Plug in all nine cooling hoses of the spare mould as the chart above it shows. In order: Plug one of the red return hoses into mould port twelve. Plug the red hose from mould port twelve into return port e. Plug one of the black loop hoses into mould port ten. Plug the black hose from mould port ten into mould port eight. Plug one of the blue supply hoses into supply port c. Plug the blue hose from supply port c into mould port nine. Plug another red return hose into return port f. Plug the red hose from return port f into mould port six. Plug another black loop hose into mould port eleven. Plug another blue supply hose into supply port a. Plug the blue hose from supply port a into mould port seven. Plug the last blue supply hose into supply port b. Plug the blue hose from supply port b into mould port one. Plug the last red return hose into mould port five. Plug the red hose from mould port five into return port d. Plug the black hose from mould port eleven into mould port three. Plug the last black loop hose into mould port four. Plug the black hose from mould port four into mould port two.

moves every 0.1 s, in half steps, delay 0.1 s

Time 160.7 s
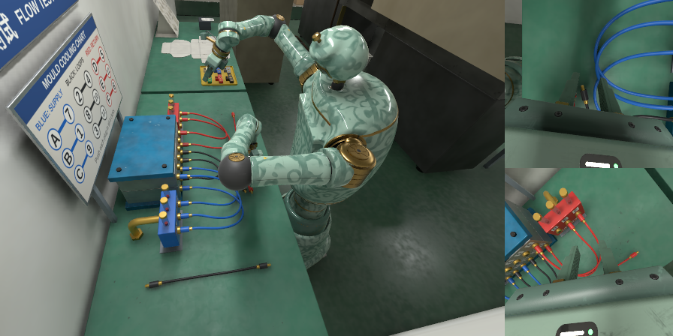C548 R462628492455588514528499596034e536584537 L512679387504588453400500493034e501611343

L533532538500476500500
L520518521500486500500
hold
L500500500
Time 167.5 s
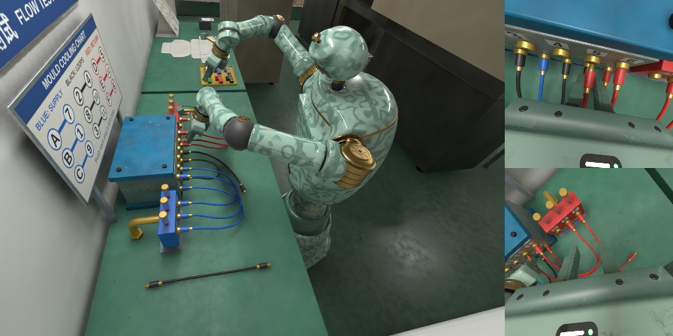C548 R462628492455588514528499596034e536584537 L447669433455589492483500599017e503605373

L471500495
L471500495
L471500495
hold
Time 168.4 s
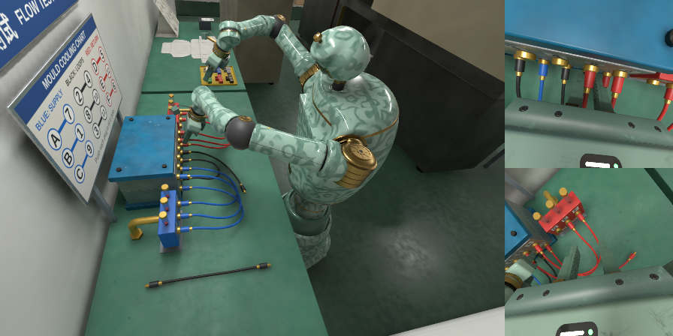C548 R463628492455588514528499596034e536584537 L444669432456589492483500598017e503606375

L503502501
L506502501
hold
hold
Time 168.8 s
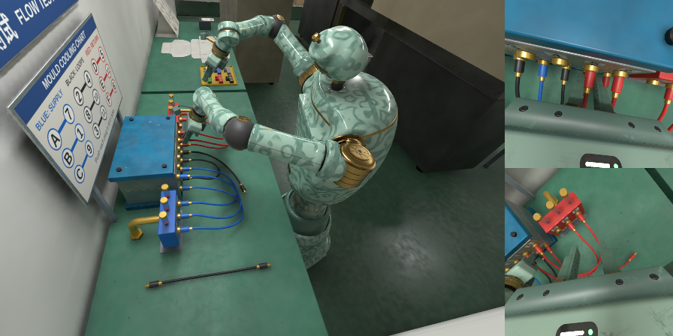C548 R462628492455588514528499596034e535584537 L444669432454588492483500599017e503606374

R513520513500510500500 L503500501500502500513
R524544527500520500500
R534566540500530500500 L500500500
R540578548500536500500
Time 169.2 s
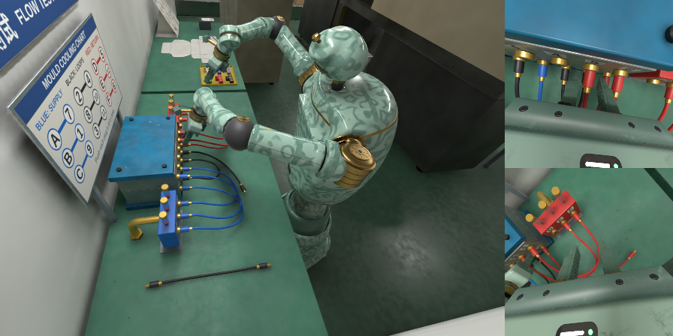C548 R464632495457589517534499594034e537586539 L444670432454588492484500599030e503606374

R543584551500538500500 L500498500
R545586550500538500500 L504492500
R546586551500538500500 L515474502e500488493
R544584552500538500500 L529454498500498500500
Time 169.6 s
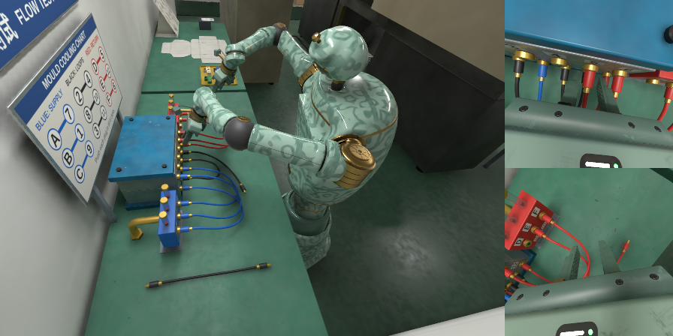C548 R473650505462589527558500581034e541594544 L444669432454588493484500599030e503605374

R546586551500538500500 L546444479499492498500
R545586550500538500500 L560448456499486498500
R545584550501538502500 L568460432500478500500
R544582548501538502500 L575472416500474500500
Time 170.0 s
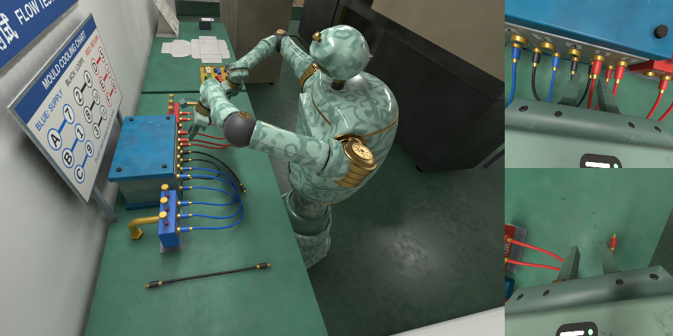C548 R482668516471589536578500562034e545602548 L453659429454588490479500598030e503597367

R537570541500532500500 L575478409499472498500
R529554531500526500500 L570480405498470497504e510470428
R516530518500514500500 L559482398498468497500e515476425
R506510506 L546484392499468498500e517480421
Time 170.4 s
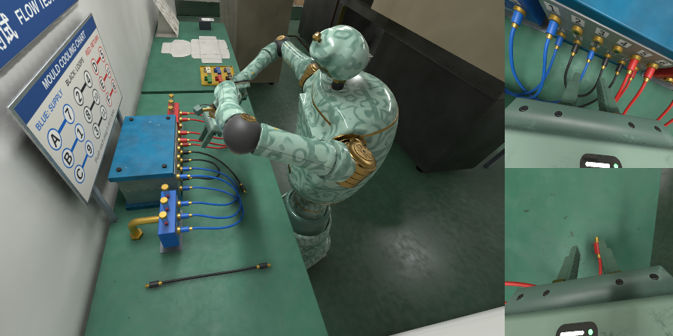C548 R490683525480588543591500542034e548608549 L468653411456588482461499592030e504588351

L530486385499468498500e522482418
R502498499 L513492381499468498500e525490419
L494494381497468499500e528496419
L481498382497470499500
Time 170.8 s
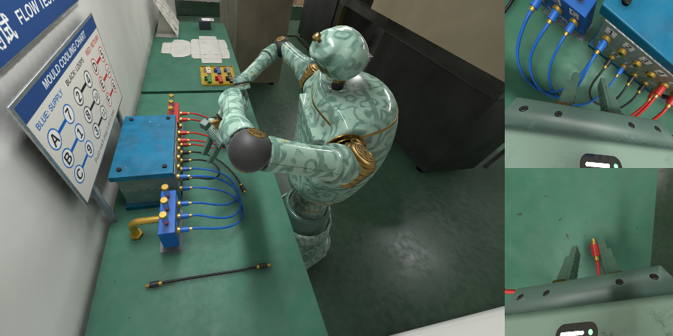C548 R491685526481588543592500540034e548609549 L474651388462589474442499581034e508585333

R500498500 L473498385499470498500
L469498390499472498500
L471500405499476498500
L478500427498482501500
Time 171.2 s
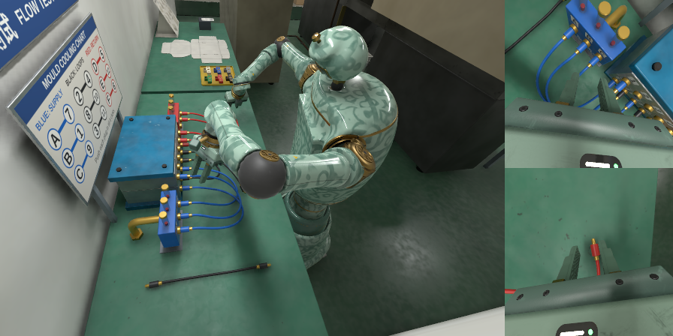C548 R491684526481588543592500540034e549609550 L469650364469589466426500568034e515586318

L488500458498488501500
hold
hold
hold
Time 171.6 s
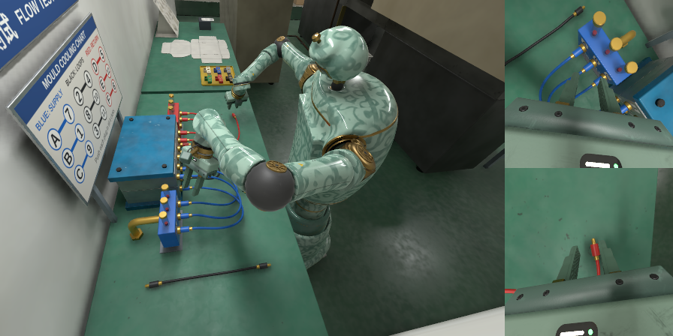C548 R491684526481588543591500540034e549609550 L466651354472589463420500561034e517586314

hold
R507522496500502500500
R513542494
R513550494500502500500e485508495
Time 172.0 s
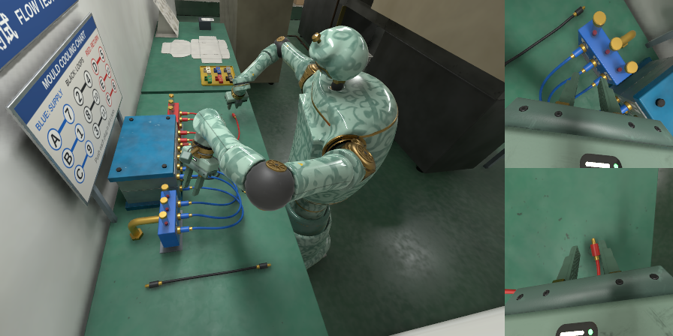C548 R491686526481588543592500540034e548609549 L466650354472588463420500561034e517586314

R511544495e484506493 L500498500
R505538497
R503534498
R502520499
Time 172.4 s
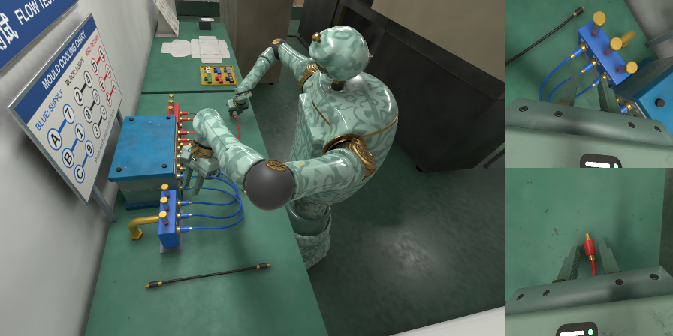C548 R493696525482588544592500539034e544611548 L466650354472588463420500561034e517586314

hold
hold
R500498500500500500467
hold
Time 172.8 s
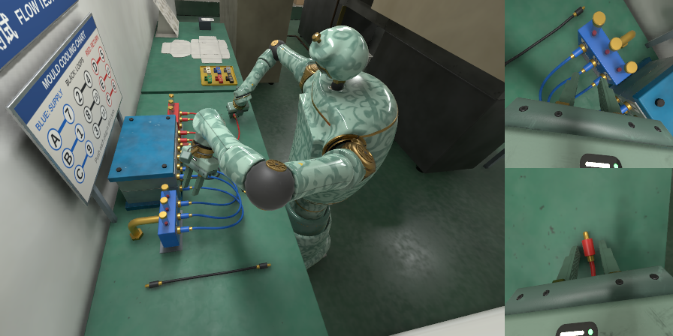C548 R493698525482588543592500539034e544612547 L466650354472588463421500561034e517586314

hold
hold
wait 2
R502476499500490500500
R502450499500480500500
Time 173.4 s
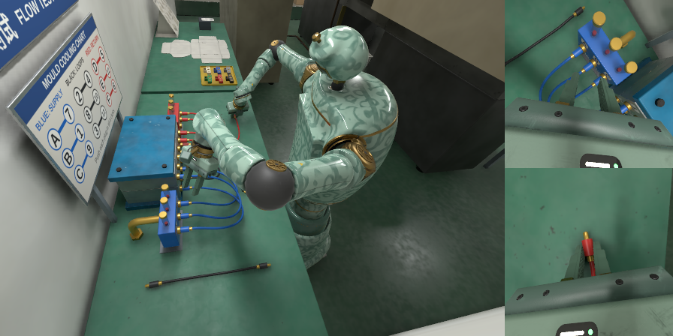C548 R493698525482588543592500539017e543612547 L466650354472588463420500561034e517586314

R500426496500472500500e556494522
R495418489500466500500
R486420473500462500500
R477432455501460502500
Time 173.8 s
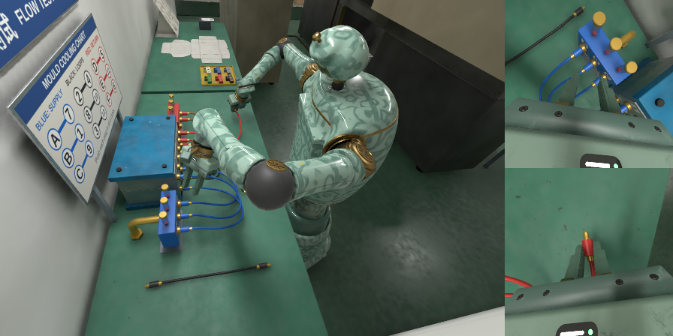C548 R493685523474588539583500556017e553611551 L466650354472588463420500561034e517586314

R468442437502460499500
R465450428500462500500
R458460425500462500500
R452470426500460500500
